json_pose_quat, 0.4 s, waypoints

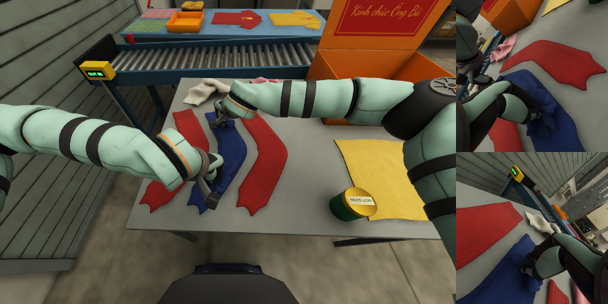R 643 24 23, 10 4 -99, 91 41 11, 0, tips 14 27 105, 18 39 105, 4 37 104. L 427 39 23, -12 7 -99, -85 50 14, 0, tips 14 -34 104, 18 -46 105, 4 -42 106. Base. Head 0 36. Camera 254 0 402, 57 0 -82, 0 -100 0
{"right": {"position": [0.643, 0.024, 0.023], "rotation": [0.029, 0.542, 0.839, 0.044], "gripper": 0.000, "thumb": [0.014, 0.027, 0.105], "index": [0.018, 0.039, 0.105], "middle": [0.004, 0.037, 0.104]}, "left": {"position": [0.427, 0.039, 0.023], "rotation": [0.036, 0.495, -0.866, -0.062], "gripper": 0.000, "thumb": [0.014, -0.034, 0.104], "index": [0.018, -0.046, 0.105], "middle": [0.004, -0.042, 0.106]}, "base": [0.000, 0.000, 0.000], "head": [0.001, 0.621]}

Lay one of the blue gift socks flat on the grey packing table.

{"right": {"position": [0.648, 0.026, 0.022], "rotation": [0.025, 0.543, 0.839, 0.034], "gripper": 0.057, "thumb": [0.012, 0.003, 0.104], "index": [0.017, 0.075, 0.105], "middle": [0.003, 0.072, 0.105]}, "left": {"position": [0.422, 0.043, 0.023], "rotation": [0.027, 0.495, -0.867, -0.049], "gripper": 0.058, "thumb": [0.012, -0.003, 0.104], "index": [0.018, -0.075, 0.105], "middle": [0.003, -0.074, 0.105]}}
